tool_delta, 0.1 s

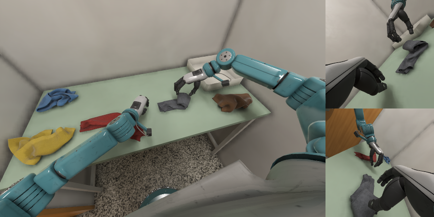R 109 416 424, -23 97 0, -97 -23 -3, 53, tips 15 13 124, 21 81 125, 4 81 125. L -85 457 364, 9 87 49, -16 50 -85, 8, tips 15 -35 124, 21 -58 125, 4 -58 125. Base. Head -22 52. Camera 1305, 0 79 61, 100 0 0

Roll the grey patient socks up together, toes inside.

R500506502511500501494t500505500i500497500m500499500 L500500500500500500499t500500500i500500500m500500499 B500500500 E501500
